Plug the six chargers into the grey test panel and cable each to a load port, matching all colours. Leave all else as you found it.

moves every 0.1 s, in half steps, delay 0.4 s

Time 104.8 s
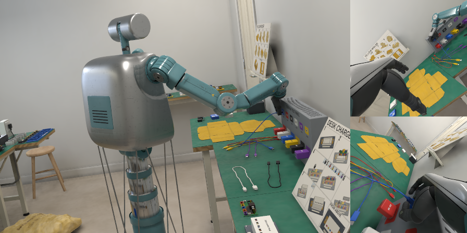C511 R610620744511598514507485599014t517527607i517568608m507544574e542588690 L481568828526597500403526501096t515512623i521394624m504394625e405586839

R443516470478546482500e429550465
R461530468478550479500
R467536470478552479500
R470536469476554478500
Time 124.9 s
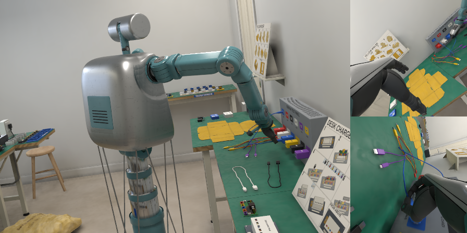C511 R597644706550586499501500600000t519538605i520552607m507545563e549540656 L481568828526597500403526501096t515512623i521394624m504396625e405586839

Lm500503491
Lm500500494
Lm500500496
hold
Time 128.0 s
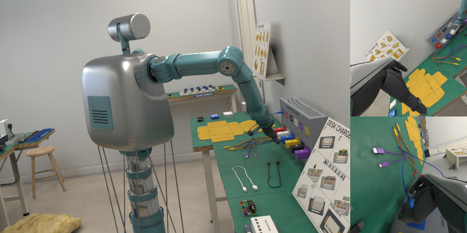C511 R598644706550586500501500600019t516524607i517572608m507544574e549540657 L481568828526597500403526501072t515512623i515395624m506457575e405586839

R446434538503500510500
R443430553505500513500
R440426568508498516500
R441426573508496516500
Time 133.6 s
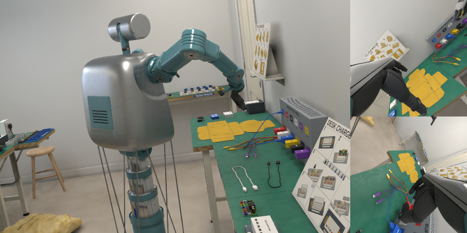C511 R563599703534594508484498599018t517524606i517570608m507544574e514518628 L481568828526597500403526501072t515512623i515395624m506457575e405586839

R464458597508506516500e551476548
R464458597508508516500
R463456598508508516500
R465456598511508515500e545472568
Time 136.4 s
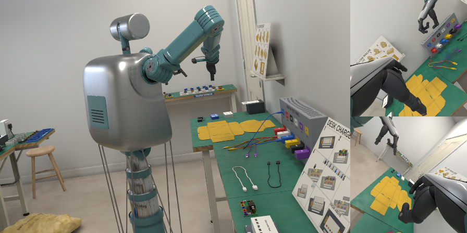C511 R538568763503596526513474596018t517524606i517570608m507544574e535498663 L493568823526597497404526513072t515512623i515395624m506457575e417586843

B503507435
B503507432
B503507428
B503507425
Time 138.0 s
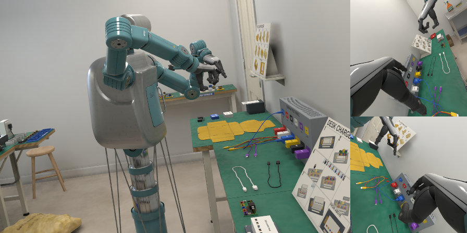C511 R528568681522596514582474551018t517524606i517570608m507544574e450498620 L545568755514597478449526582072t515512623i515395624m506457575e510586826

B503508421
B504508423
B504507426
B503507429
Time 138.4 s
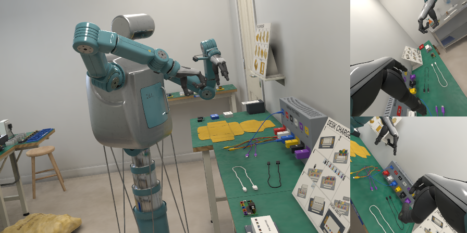C511 R512568662525596508592474529018t517524606i517570608m507544574e421498623 L547568729508597475472526592072t515512623i515395624m506457575e532586807

B502507432
B502506436
B503506441
B503505445
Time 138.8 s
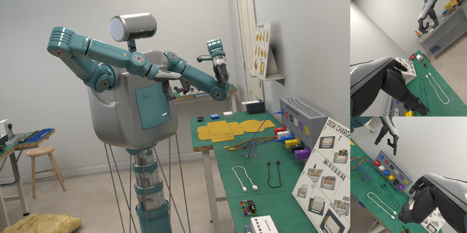C511 R494568649526596502596474507018t517524606i517570608m507544574e396498631 L543568706502597474494526596072t515512623i515395624m506457575e547586785

B502505449
B502505454
B502504460
B501503465
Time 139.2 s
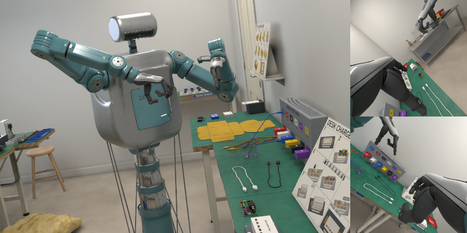C511 R477568641526596497596474488018t517524606i517570608m507544574e377498643 L536568688497597474512526596072t515512623i515395624m506457575e555586764

B501503470
B501503476
B501502481
B500501487
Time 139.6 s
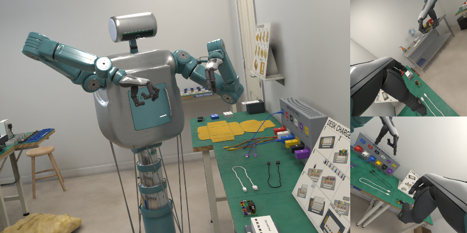C511 R464568638525596494593474476018t517524606i517570608m507544574e365498654 L529568676494597475525526593072t515512623i515395624m506457575e558586748

B500500493
hold
hold
hold
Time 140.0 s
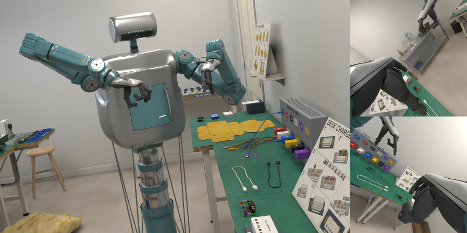C511 R458568637525597492591474469018t517524606i517570608m507544574e359498660 L525568671492597476531526591072t515512623i515395624m506457575e559586740

hold
hold
hold
hold
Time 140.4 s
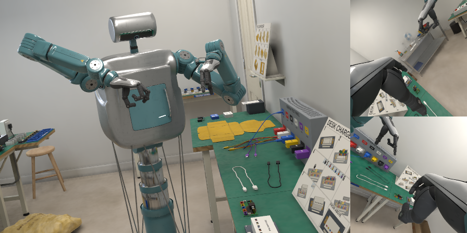C511 R457568637525597492591474469018t517524606i517570608m507544574e358498661 L524568670492597476532526591072t515512623i515395624m506457575e559586738

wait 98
L513518502504490498500t500499500i500505501
L528536505507476497500t500494502i500512502
L543556508511464495500t500489501i500516498
L552570510513456495500t500486500i500514494
L559580510516450494500t500488498i500512487
L564584510517446493500t500491494i501511485
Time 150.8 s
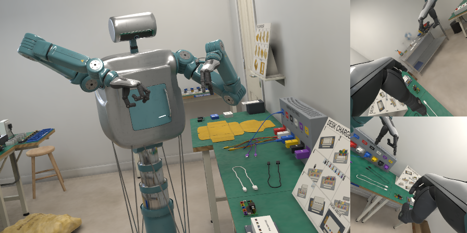C511 R457568637525597492591474469018t517524606i517570608m507544574e358498661 L525569670493597476530525592071t515512623i515396624m506457575e559586739

L565586512517446493500t500490487i501511489
L564588510517446493500t500489485i501510495
L565586509517446493500t501489488i501509499
L566586510517446493500t501489493
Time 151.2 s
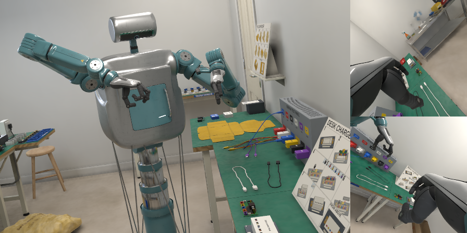C511 R457568637525597492591474469018t517524606i517570608m507544574e358498661 L536583672502599485501515599047t515498624i515416619m506457575e559590749

L566586510517444493500t501491498i501505500
L566586510517444493500t501492499i500501499
L566588510517446493500t500497498i501506497m500500499
L566588510517446493500t500503500i500502500m501500500
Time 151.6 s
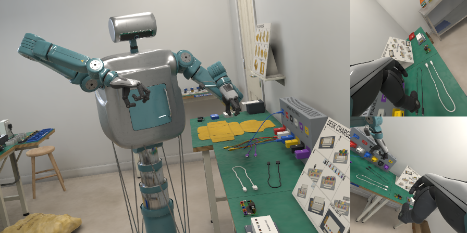C511 R457568637525597492591474469018t517524606i517570608m507544574e358498661 L550601675510600500463504593027t516484609i517429608m506457575e557594755

L566586510517446493500t500499500
L567586508517446493500t500497501
L566586507516448494500
L564586506513454495500t500494498i501506497m499500499
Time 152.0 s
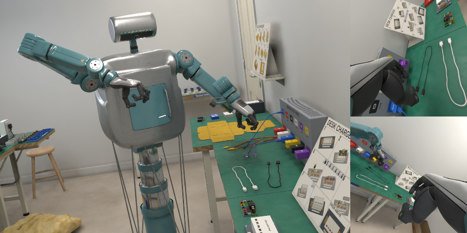C511 R457568637525597492591474469018t517524606i517570608m507544574e358498661 L565620678511598517429495570015t517474606i517433607m506457574e553598754

L558578504511466495500t501499500i500500499m499500500
L548568502505480496500i500499500
L527540500501492498500t500501501
L511516498
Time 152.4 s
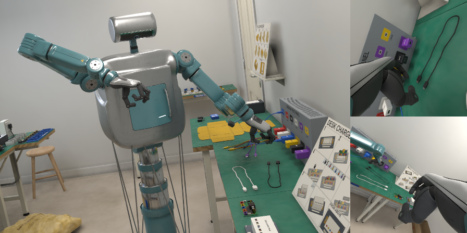C511 R457568637525597492591474469018t517524606i517570608m507544574e358498661 L579638681505594533407492537013t517473607i517435608m507457574e548599746

L511518498
L517530497
L514524498500500500500
hold
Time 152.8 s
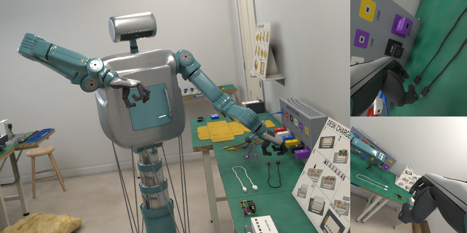C511 R457568637525597492591474469018t517524606i517570608m507544574e358498661 L588651682501592539402493519011t518472607i518435607m506457574e546598739

hold
hold
L499506502497500500500
L499512502494500501500
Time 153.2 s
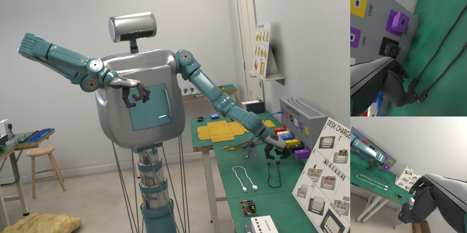C511 R457568637525597492591474469018t517524606i517570608m507544574e358498661 L591656682501592539402493519011t517472607i518435607m506457574e546598737

L499518502494500501500
L499518502
L499514502
hold
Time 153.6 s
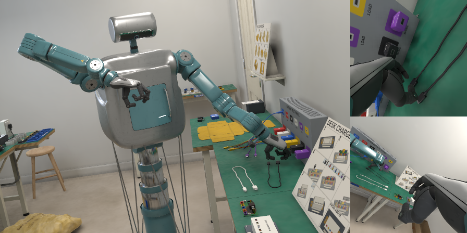C511 R457568637525597492591474469018t517524606i517570608m507544574e358498661 L591656682501592538402493519011t517472607i518435607m506457574e546598738

hold
hold
Lt500495500i500504501
hold
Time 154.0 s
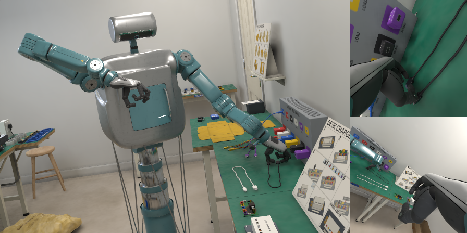C511 R457568637525597492591474469018t517524606i517570608m507544574e358498661 L591660682501593536402493520011t517472607i518435607m506457574e545599739

Li500505500
Li501506500
Lt500499500i501506500
Lt500502499i500501499
Lt501499498i501502497m500500499
Lt501496497i501504496m500500497
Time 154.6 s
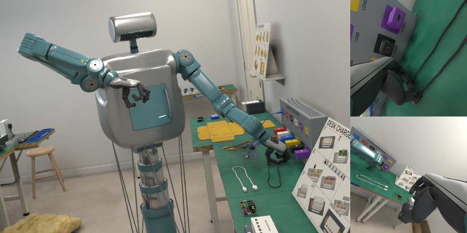C511 R457568637525597492591474469018t517524606i517570608m507544574e358498661 L591660682501593536402493520005t517467607i518438608m506457574e545599739

L499492502498504499500t501495497
L500476507498512499500t501494498i501506498m500500497
L500472517499520502500m500500497
L500484524499530502500t500496498i500505498m500500497
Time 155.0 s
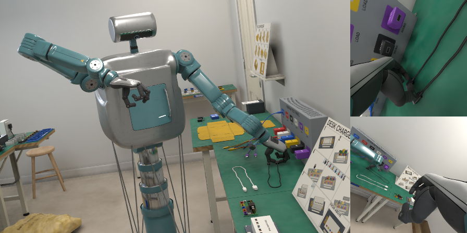C511 R457568637525597492591474469018t517524606i517570608m507544574e358498661 L591660682501593536402493520005t517468606i518441608m506457574e545599739

L499498526499536502500t500498499i500503499m500500497
L498506528500536500500m500500497e523496565
L499512522500528500500
L500522514500516500500m500499498
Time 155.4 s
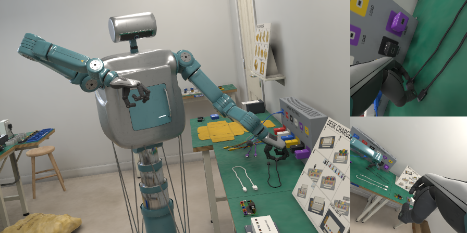C511 R457568637525597492591474469018t517524606i517570608m507544574e358498661 L591656684504594535404493527004t518467606i519441608m506457570e547600744

L499522504499506502500
L500512500
L500504500
hold
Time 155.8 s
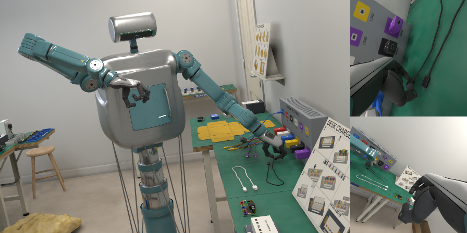C511 R457568637525597492591474469018t517524606i517570608m507544574e358498661 L591657689512594533414493550004t518467607i518441608m506457566e551600757

hold
Li500502499
Lt500499500i500501500
Lt500501500i500499500
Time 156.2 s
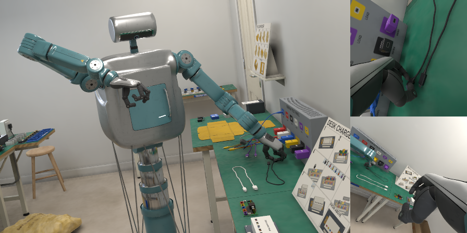C511 R457568637525597492591474469018t517524606i517570608m507544574e358498661 L591660689512594532415493552004t518467607i518441608m506456565e551600758

Lt500502500i500498500
Lt500503501i500497500
Lt500503500i500497500
Lt499504500i499494500m500501503
Lm500501505
Li499497500m500500506
Lm500500505
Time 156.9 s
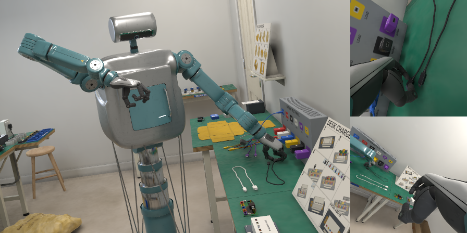C511 R457568637525597492591474469018t517524606i517570608m507544574e358498661 L591660690512594532415493552008t518470607i518438608m506456565e550600758

L500500500501500498500m500500504
L500500500502500497500
L500500497505500493500
L500500497506500492500
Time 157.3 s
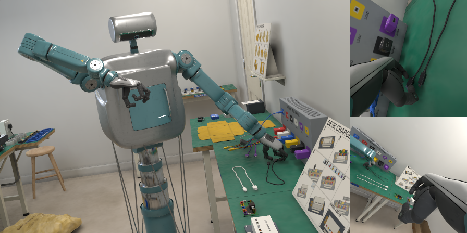C511 R457568637525597492591474469018t517524606i517570608m507544574e358498661 L591660690512594532415493552013t517473607i517433608m506456571e550600758

L500500497506502492500
L498500499505502493500
L498500499505500493500
L498500499506500492500
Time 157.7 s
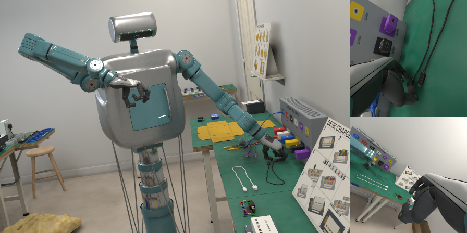C511 R457568637525597492591474469018t517524606i517570608m507544574e358498661 L591660689515593534415495552013t517473607i517433608m506457574e550600757

L498500499506500492500
L498502499506500492500
L500502497505500493500
L500506497505500493500
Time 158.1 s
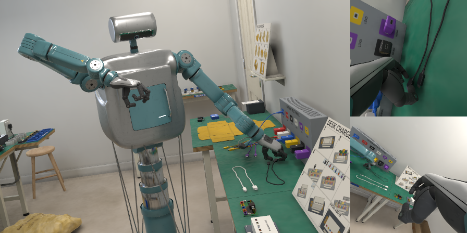C511 R457568637525597492591474469018t517524606i517570608m507544574e358498661 L591660689520591537415497552013t517473607i517433608m506457574e549601756

L498512499
hold
hold
L499506502502500501500
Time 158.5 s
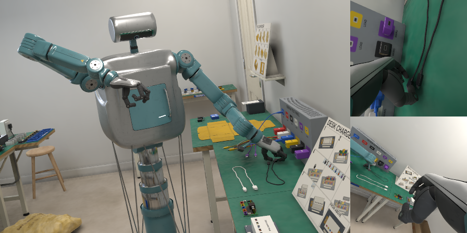C511 R457568637525597492591474469018t517524606i517570608m507544574e358498661 L591660689525588541415500552013t517473607i517433608m506457574e548601754

hold
L497506500t501496500i501503500
L498506499t501495500i501505500
L497506498
Li500505500
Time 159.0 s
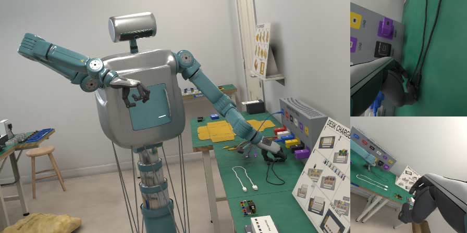C511 R457568637525597492591474469018t517524606i517570608m507544574e358498661 L591661689526587542415501552013t517473606i517434608m506457574e547601752

Lt500498500i500505500
hold
Lt500502500i500501500
Lt501497498i501504498m500500499
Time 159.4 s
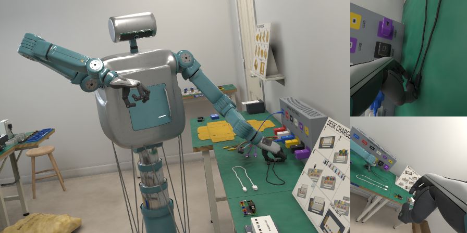C511 R457568637525597492591474469018t517524606i517570608m507544574e358498661 L591661688526587542415501552007t517469606i518437607m506457574e547602752

Lt502491495i502509495m500500497
Lt502487494i502512494
L499502502m500500497
L499488502t502487494i502513494m500500497
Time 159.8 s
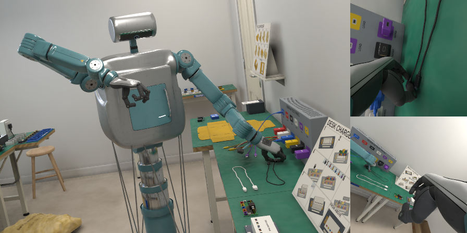C511 R457568637525597492591474469018t517524606i517570608m507544574e358498661 L591661688526587542415501552005t517468606i518439608m506457574e547602752

L499472502m500500497
L500464500t501488494i502511495m500500497
L500468500t500492496i501507497m500500497
L500482500t500494497i501506498m500500497
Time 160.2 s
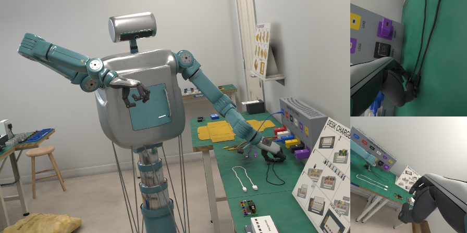C511 R457568637525597492591474469018t517524606i517570608m507544574e358498661 L591661688526587542415501552004t517467606i518440607m506457571e547602752

Lm500500497
hold
Li501506497m500499498
L500496500500502500500t501492496i501507496
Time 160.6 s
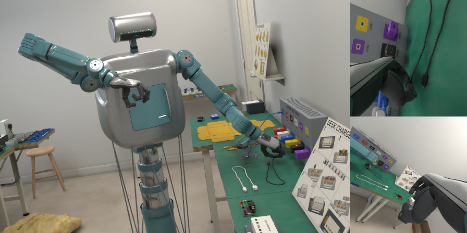C511 R457568637525597492591474469018t517524606i517570608m507544574e358498661 L590655689526587542415500552004t518468607i518441607m506457567e549601753

L497482493500510500500t501491495i501508496m500499499
L495468487500520500500
L492468477500534500500
L489474470500546500500
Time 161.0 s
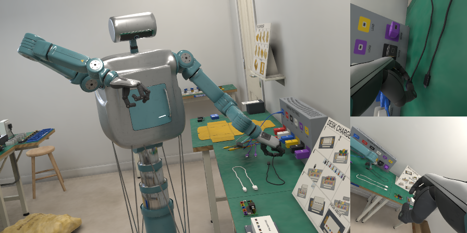C511 R457568637525597492591474469018t517524606i517570608m507544574e358498661 L590654689526587542415500552004t517468607i518441608m506456563e549601753

L487480466500552500500
L487482466500554500500
L488482465499556502500e532472525
L488482465499556502500t501490495i502509495e532468520
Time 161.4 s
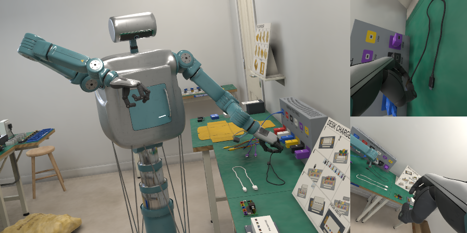C511 R457568637525597492591474469018t517524606i517570608m507544574e358498661 L589648685533587537426500567005t517467607i518441608m506455563e551599756

L488482465497554500500e530468516
L490484466497554500500t501488493i502511494
L497488469500550500500t502486492i502513493
L508490471500544500500t502484491i503514492
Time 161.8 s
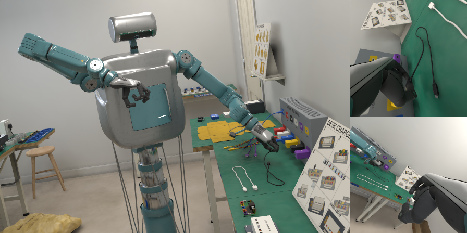C511 R457568637525597492591474469018t517524606i517570608m507544574e358498661 L587644677545587521458500591004t517467607i518441608m506455563e557595761

L523500477499534502500t502485492
L536506484499524502500t501488493i502511494m500499499
L542510493500514500500t501491495i502508496
L536510498
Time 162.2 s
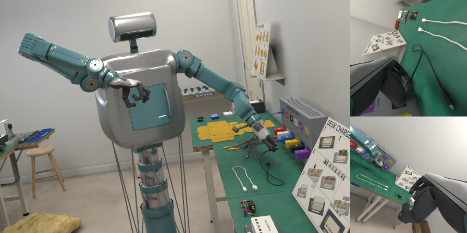C511 R457568637525597492591474469018t517524606i517570608m507544574e358498661 L586641669550587502495500600004t518467607i518441608m506455563e563588764

L520506499
hold
L500500500
hold
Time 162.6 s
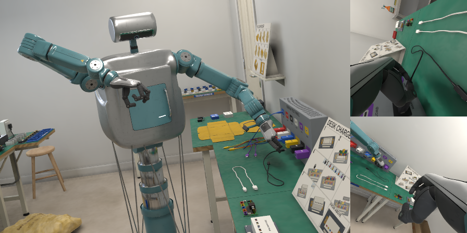C511 R457568637525597492591474469018t517524606i517570608m507544574e358498661 L593642666549587494510501599005t518467607i518441608m506454562e566584762

hold
L500500500500498500500
L500500500498496499500
L500500500498496499500
L502500501498496499500
L503500500498496499500
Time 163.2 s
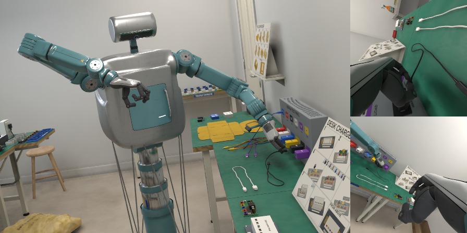C511 R457568637525597492591474469018t517524606i517570608m507544574e358498661 L595643666549587494510501600005t518467607i519441608m506454562e566583762

L503500500500496500500
L504500501
L504500501
L506500502
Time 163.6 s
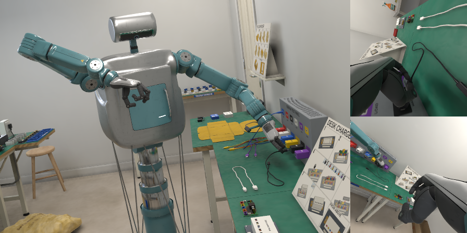C511 R457568637525597492591474469018t517524606i517570608m507544574e358498661 L595643666550586495507502600005t518467607i519441608m506454562e566584762

L506500502
L506500499
L506500499
L506500499
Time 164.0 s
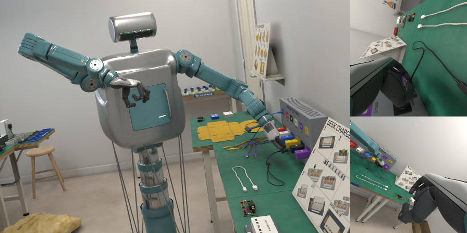C511 R457568637525597492591474469018t517524606i517570608m507544574e358498661 L596643666550587496506502600005t518467607i519441608m506454562e566584761

L507500500
L509500501t501490495i501509495m500500501
L509500501t501488494i501511494
L510500502t501486493i502513493
